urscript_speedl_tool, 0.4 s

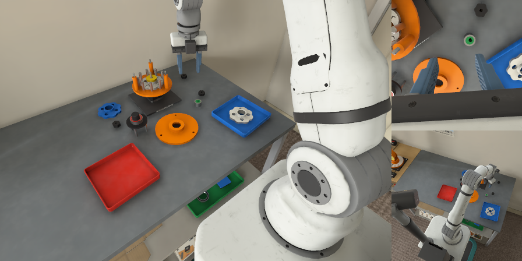R -20 386 674, 0 100 0, 99 0 16, 51. Base. Camera 541, 0 72 70, 100 0 0

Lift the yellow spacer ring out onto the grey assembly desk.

speedl(in_tool([0.093, -0.235, -0.032, 0.00, 0.00, 0.00]), a=5)
rq_move(137)
set_base([0.000, 0.000, 0.000])
